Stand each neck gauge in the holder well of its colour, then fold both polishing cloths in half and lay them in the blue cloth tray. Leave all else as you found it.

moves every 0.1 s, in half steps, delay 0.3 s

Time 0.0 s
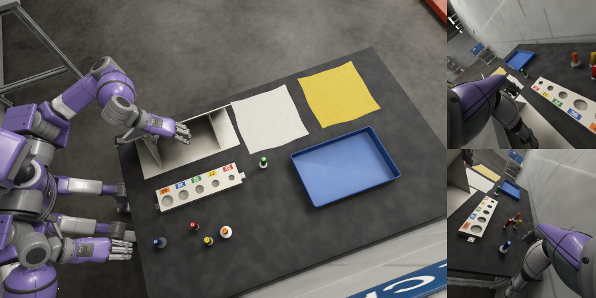C567 R392722264500600500600500500096t515488623i521606624m504606625r487607622e347710201 L434719350500600500400500500096t515512623i521394624m504394625r487393622e376701411

hold
R500496500 L500496500
R500486500e506496505 L500486500e506504492
R499474502e510490507 L500472500e508502489
R500462500e508478506 L500460500e507492488
R500450500e507466508 L498450499e505478486
R498442499498500499500e510462510 L497444500501500498500e504472485
R498440499e508458509 L500440500e504468485
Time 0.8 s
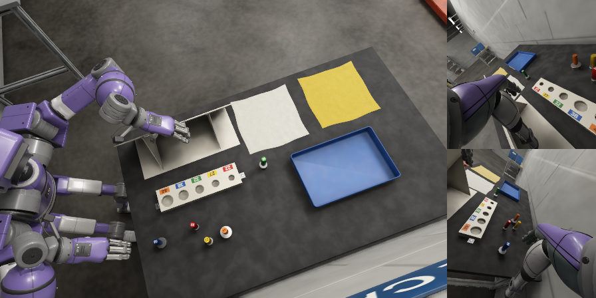C567 R392718264500600500600500500096t515488623i521606624m504606625r487607622e348709201 L433714350500600500400500500096t515512623i521394624m504394625r487393622e377701410

R500444500e505456506 L500442500e502464487
R500454500e502460504 L500452500e498466489
R499458502e499462504 L498456499e499466492
R499456502501500498500e496460502 L500456500e496464492
R500450500e494456501 L500452500e496462492
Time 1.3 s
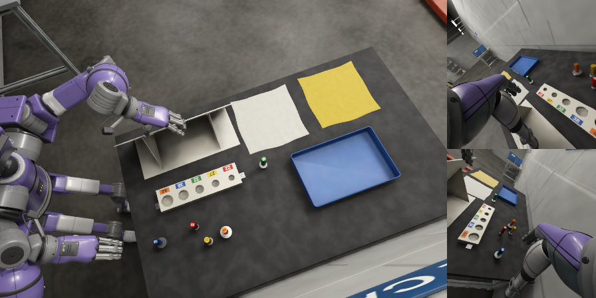C567 R392704264501600500600499500096t515488623i521606624m504606625r487607622e350699203 L433700350501600500400501500096t515512623i521394624m504394625r487393622e378693406

R500452500e496456502 L500454500e497464490
R500460500e498460503 L500458500e496468492
R500464500e496464502 L500464500e495470494
R500466500e493466502 L500466500e495472494
R500462500e492462501 L500462500e493470492
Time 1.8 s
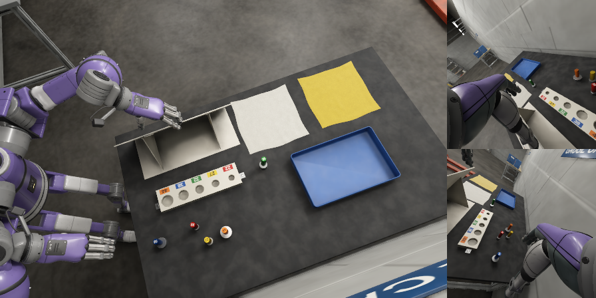C567 R391692264501600500600499500096t515488623i521606624m504606625r487607622e349688204 L433688350501600500400501500096t515512623i521394624m504394625r487393622e378684404

R500462500e490460503 L500462500e493470490
R500466500e489462502 L500468500e491472488
R502474501e483464500 L503474500e487476490
R503486500500500503500e486474499 Le491490488
R503500500e494492501 L503502500499500502500
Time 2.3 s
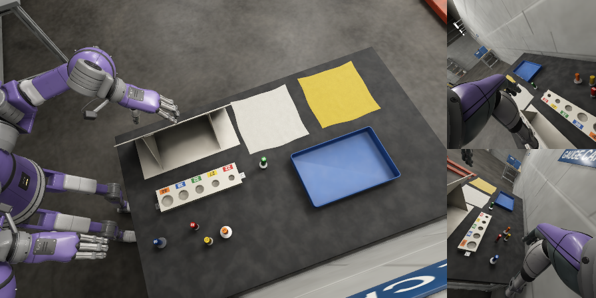C567 R391682264501600500600499500096t515488623i521606624m504606625r487607622e348679205 L433678350501600500400501500096t515512623i521394624m504394625r487393622e376676402

hold
L500500500
hold
hold
hold
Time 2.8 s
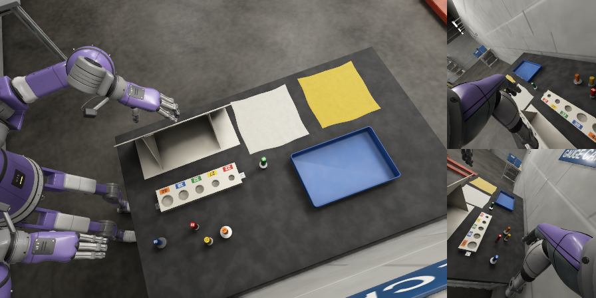C567 R392681264499600500600501500096t515488623i521606624m504606625r487607622e345674205 L434678350500600500400500500096t515512623i521394624m504394625r487393622e375674400

Li499500500m500510500r500504501
Li497500500m500534493r500524499
Li495500500m501555471r501558481
Li495500500m502548457r502559455
Lm502526462r503537450
hold
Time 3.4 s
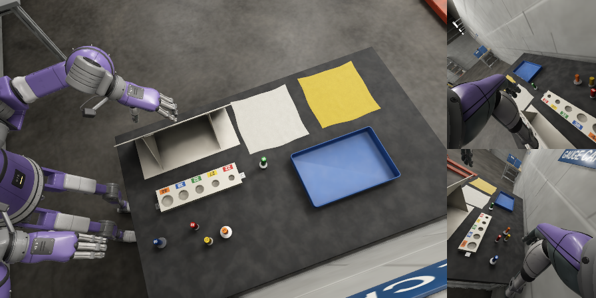C567 R392680264500600500600500500096t515488623i521606624m504606625r487607622e345674205 L433677350500600500400500500096t515512623i520394624m504408624r488402623e375674400

Lm500502493r501500486
Lm500500495
Lr500499497
hold
hold
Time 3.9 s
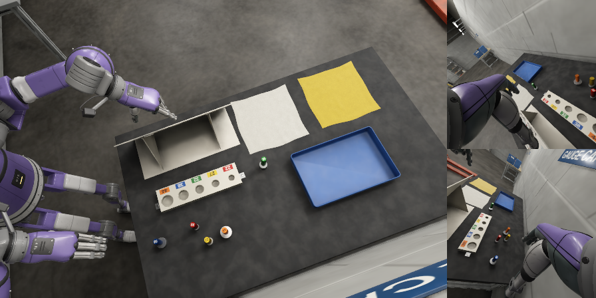C567 R392680264500600500600500500096t515488623i521606624m504606625r487607622e345674205 L433677350500600500400500500071t515512623i515395624m506457579r490461570e375674400

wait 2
Ri499500500m500490500r500497501
Ri497500500m500466493r500476499
Ri495500500m501445471r501442481
Ri495500500m502452457r502441455
Rm501474462r503463450
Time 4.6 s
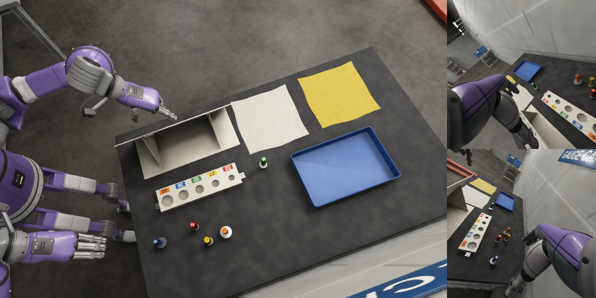C567 R392680264500600500600500500096t515488623i521606624m504600625r487604622e345674205 L433677350500600500400500500072t515512623i515395624m506456574r490459566e375674400

hold
Rm501498493r501499489
Rm501500495r500500495
Rr500501496
hold
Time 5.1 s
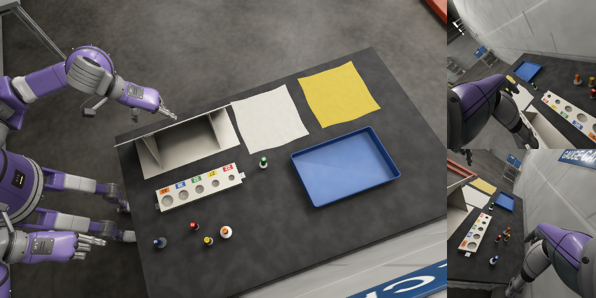C567 R392680264500600500600500500072t515488623i515605624m506543579r490539571e345674205 L433677350500600500400500500072t515512623i515395624m506456574r490459566e375674400

hold
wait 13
R507516500t500503501i500492502e491498496
R515536504500498500500t500508502i500486502e483500490
R524564505t500511501i500484501e482512491
R534586508500496500500t500512501i500488500
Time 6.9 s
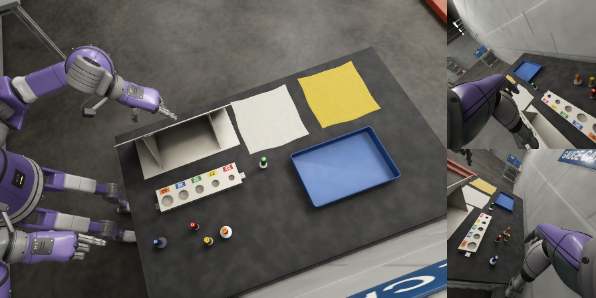C567 R392680264500600500600500500072t515488623i515605624m507544575r490540566e345674205 L433677350500600500400500500072t515512623i515395624m506456574r490459566e375674400

R541598508500496500500t500510500i500490500
R544604508500494500500t500510500i500488500
R544606511t500510500i500489500
R544610511500496497500t500509500i500494500
R544610511500496497500t500509500i500495500
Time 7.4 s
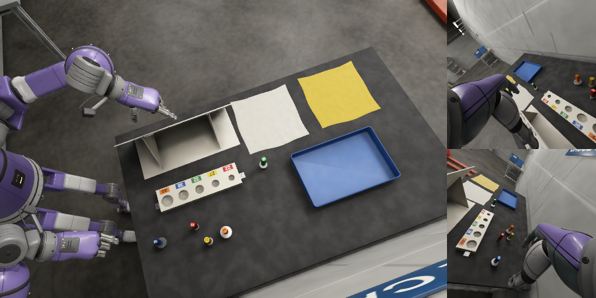C567 R399697265499600500600501502048t515502625i515585626m507544574r490540566e342679203 L433677350500600500400500500072t515512623i515395624m506456574r490459566e375674400

R543604510501494498500t500509500
R543604510500494500500t500498500
R540594510t500509498i501487497m500500498r500500499
R531576508500498497500t500503500i500499500m499500500r499500500
R521552506501498498500t500507499i500495499r500500499
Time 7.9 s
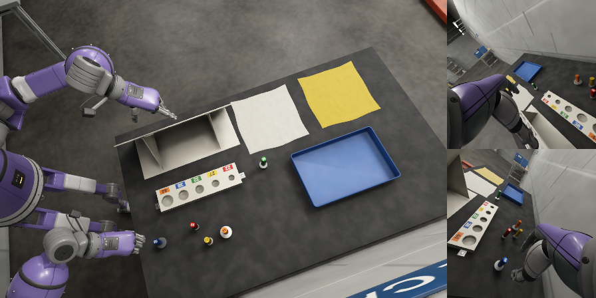C567 R410725268499600500600501507027t515517625i515573626m507544574r490540566e342691206 L433677350500600500400500500072t515512623i515395624m506456574r490459566e375674400

R510526503t500501500i499506501m500500501r500500501
hold
hold
hold
hold
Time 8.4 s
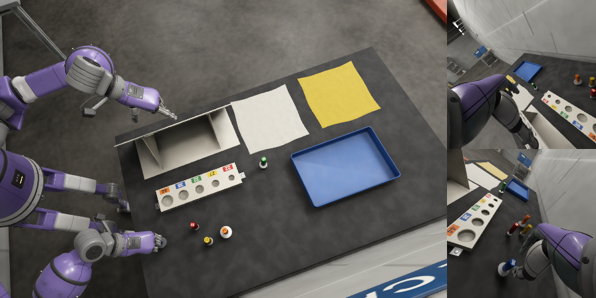C567 R417741270499600500600501509018t515523624i515568625m506544574r490540566e344698209 L433677350500600500400500500072t515512623i515395624m506456574r490459566e375674400

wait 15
R500514500
R500532500
R500550500
R500556500t500502500i500498500
R498550499t500505499i501495499m500500499r500500499
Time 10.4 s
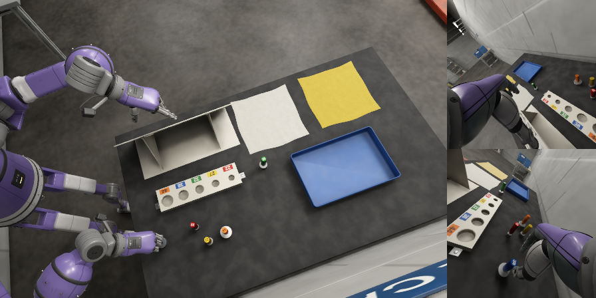C567 R417743270500600500600500509021t515522624i515572625m506544574r490540567e344698209 L433677350500600500400500500072t515512623i515395624m506456574r490459566e375674400

R498540499t500501500i500498500m499500500
R500522500t500505499i500495499m500500499
Rt500499501i500501501m500500501
hold
Rt500500501i500500501m500500501
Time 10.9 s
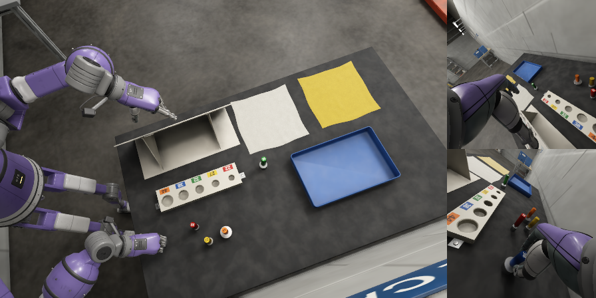C567 R417754269500600500600500509016t515525624i516568625m506544574r490540566e342703210 L433677350500600500400500500072t515512623i515395624m506456574r490459566e375674400

Rt500505500i500495500
Ri500494500
Rt500505500i500494500
Rt500504500i500494500
Rt500504500i500499499
Rt499500500i500496499
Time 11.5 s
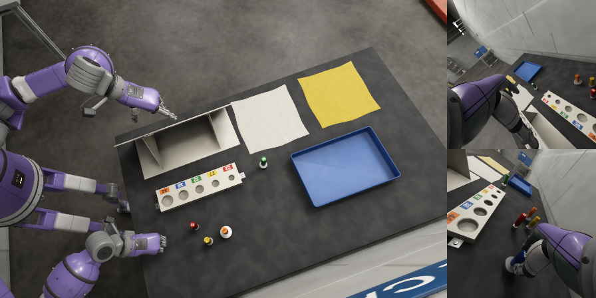C567 R417755270500600500600500509012t515528624i516566626m506543574r490540566e342703211 L433677350500600500400500500072t515512623i515395624m506456574r490459566e375674400

Rt501510497i502486496m500500498r500500499
Rt502520492i504476491m500500497r500500497
Rt503528488i505471487m500500497
Rm500500497r500500497
R500500500m500500497r500500497
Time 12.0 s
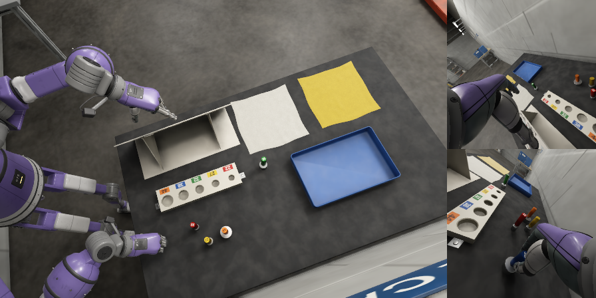C567 R417755270500600500600500509007t515531625i515562626m506543574r490540565e342703211 L433677350500600500400500500072t515512623i515395624m506456574r490459566e375674400

Rm500500497
Rm500500497r500501497
hold
Rm500500497r500501497
hold
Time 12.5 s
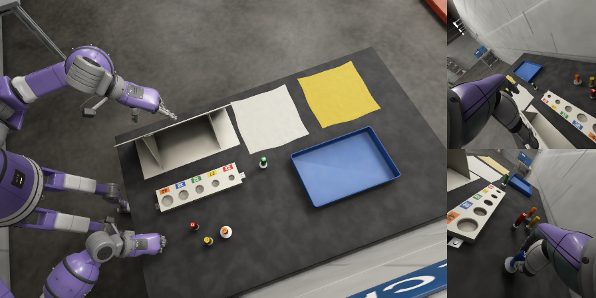C567 R417755269500600500600500509005t515533624i517561626m506544569r490540561e342703211 L433677350500600500400500500072t515512623i515395624m506456574r490459566e375674400

Rm500500497r500501498
hold
hold
R502486507500498500500t504527489m500501499r500501499
R505470516500496500500
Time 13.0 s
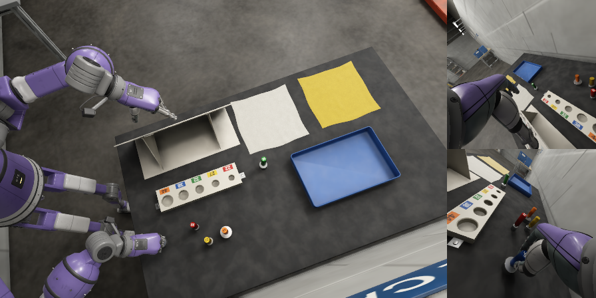C567 R417755269500600500600500509005t515533624i517561626m506544565r490542557e342703211 L433677350500600500400500500072t515512623i515395624m506456574r490459566e375674400

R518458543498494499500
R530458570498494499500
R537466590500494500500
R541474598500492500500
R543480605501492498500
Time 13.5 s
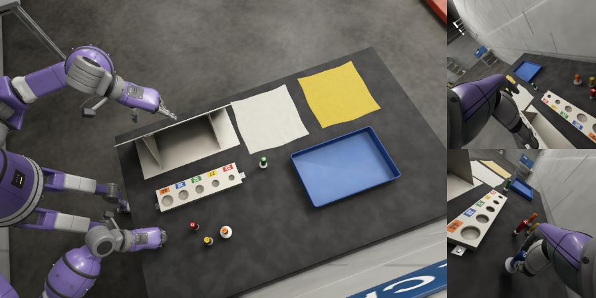C567 R419750275500600499599500512005t516533624i517561626m506545563r490543556e345703212 L433677349500600500400500500072t515512623i515395624m506456574r490459566e375674400

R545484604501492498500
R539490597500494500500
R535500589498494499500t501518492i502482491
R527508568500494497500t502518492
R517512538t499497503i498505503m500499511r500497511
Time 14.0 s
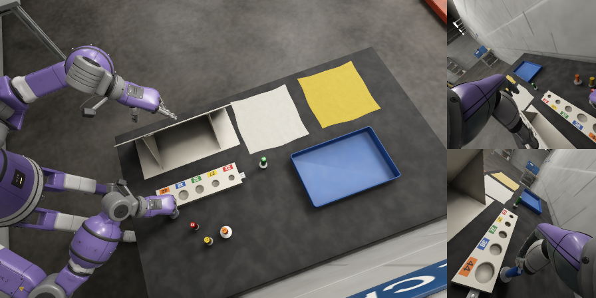C567 R430744301500600500598500519000t516542621i518550622m506545563r490543556e362705232 L433677350500600500400500500072t515512623i515395624m506456574r490459566e375674400

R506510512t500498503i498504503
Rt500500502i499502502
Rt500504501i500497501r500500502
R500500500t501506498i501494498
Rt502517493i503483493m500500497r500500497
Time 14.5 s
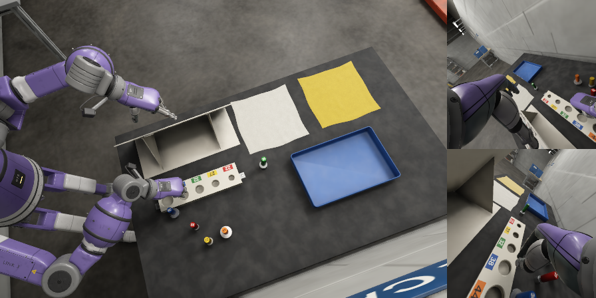C567 R435746313501600500598499522000t515539624i517554625m507543573r490540565e369705245 L433677350500600500400500500072t515512623i515395624m506456574r490459566e375674400

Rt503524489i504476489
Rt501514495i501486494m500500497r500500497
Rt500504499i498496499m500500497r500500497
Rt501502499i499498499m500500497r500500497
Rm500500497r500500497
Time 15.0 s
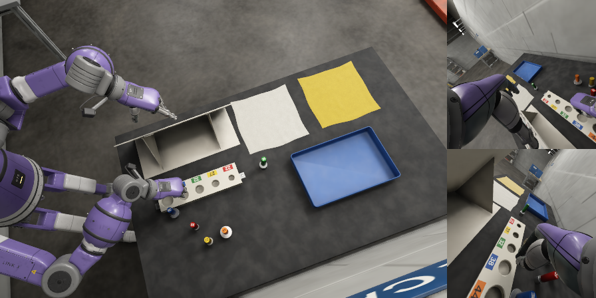C567 R435746313501600500598499522000t515543624i520551625m506544572r490540564e369705245 L433677350500600500400500500072t515512623i515395624m506456574r490459566e375674400

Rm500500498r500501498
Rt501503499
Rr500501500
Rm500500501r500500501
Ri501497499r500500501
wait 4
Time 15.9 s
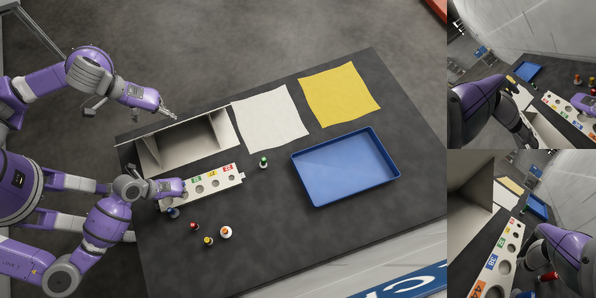C567 R435746313501600500598499522000t514542624i518553625m507544568r490541560e369705244 L433677350500600500400500500072t515512623i515395624m506456574r490459566e375674400

hold
hold
hold
hold
hold
hold
hold
hold
hold
hold
hold
hold
Ri500498499
hold
hold
hold
Rt501502499
hold
hold
hold
Ri500497499
Rt501503499
hold
hold
hold
hold
hold
hold
hold
hold
hold
hold
hold
hold
hold
hold
hold
hold
hold
hold
hold
hold
hold
hold
hold
hold
hold
hold
hold
hold
hold
hold
hold
Rt501502499
hold
hold
hold
Rt501503499
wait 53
Rt501504499
hold
hold
hold
R494496485t501502500
R484490468t501495501i500505501m500500502r500500502
R472486444t501485501i499515501m500500505r500499504
R466482432500498503500t500480500i498519500m500500506r500499505
R470484437t500484500
R479488454t500492500r500500502
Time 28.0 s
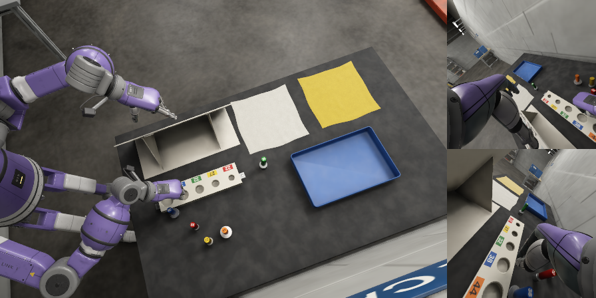C567 R434745310501600500598499522000t514540624i517554625m507544568r490541561e368705241 L434677350500600500400500500072t515512623i515395624m506456574r490459566e375674400

R488494476
R496498492
hold
Rt501501500i500499500
hold
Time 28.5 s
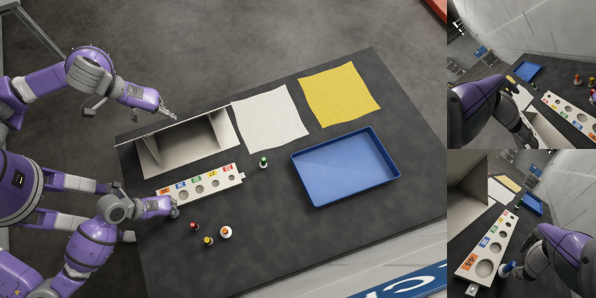C567 R427741297500600500597500522022t515521624i515572625m507544574r490540566e362703229 L433677350500600500400500500072t515512623i515395624m506456574r490459566e375674400

Rt500501500
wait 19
R500516500
R500532500
R500550500
R500554500t500502500i500498500
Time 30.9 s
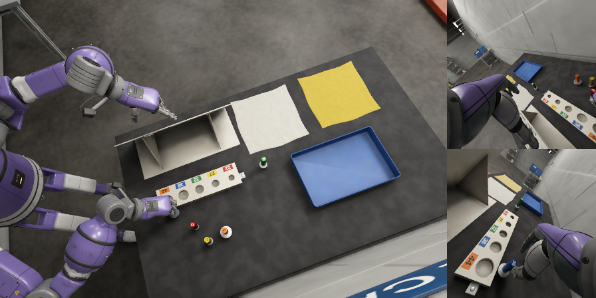C567 R427741297500600500597500522021t515522624i515572625m507544574r490540566e362703229 L433677350500600500400500500072t515512623i515395624m506456574r490459566e375674400

R500550500t500505499i500495499m500500499
R500538500t500501500i500498500m499500500
R500522500t500505499i500495499m500500499
Rt500499501i500501501m500500501
hold
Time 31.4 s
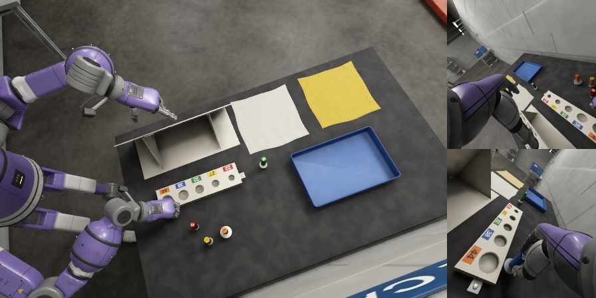C567 R427753297500600500597500523017t515525624i515569625m507544574r490540566e360707229 L433677350500600500400500500072t515512623i515395624m506456574r490459566e375674400

Rt500500501i500499500
Rt500505500i500494500
Rt500506500
Rt500506500i500495500
Rt500505500i500494500
Rt500505500i500498500
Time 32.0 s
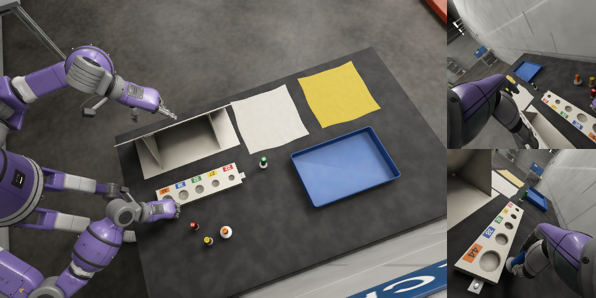C567 R427755297500600500597500522016t515525625i516568625m506543574r490540566e359708230 L433677350500600500400500500072t515512623i515395624m506456574r490459566e375674400

Rt501506498i501493498m500500499
Rt502516494i503483493m500500497r500500498
Rt503526489i505474488r500500497
Rt503528488i505473487m500500497
Ri505473488m500500497r500500497
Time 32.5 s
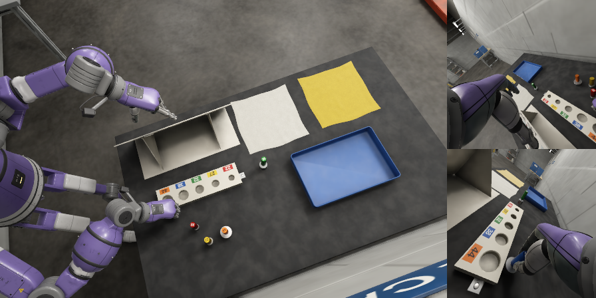C567 R427755297500600500597500522006t515532625i516562626m506544574r490540566e359708230 L433677350500600500400500500072t515512623i515395624m506456574r490459566e375674400

Rm500500497r500500497
Rm500500497
Rm500500497r500501497
hold
Rm500500497r500501497
